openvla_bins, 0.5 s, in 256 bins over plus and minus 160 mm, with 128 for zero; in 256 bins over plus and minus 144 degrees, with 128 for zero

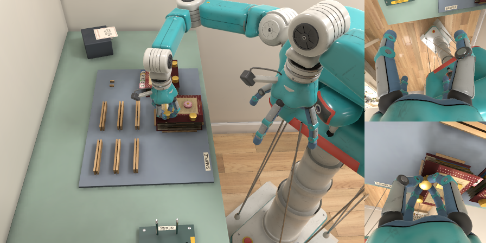R -51 -27 1081, 8 68 73, 45 -68 58, 18, tips 0 -15 122, 15 0 122, 0 16 122, -16 0 122. L 199 0 656, -3 66 75, -65 -58 48, 126, tips 0 73 123, 73 0 123, 0 -73 123, -73 0 123. Base. Camera 883, 3 -66 -75

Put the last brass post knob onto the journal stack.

126 133 136 128 128 128 1 128 128 128 128 128 128 128 128 128 128 128 128 128 128 128 128 128 128 255 128 128 128 128 128 128 128 128 128 128 128 128 128 128 128
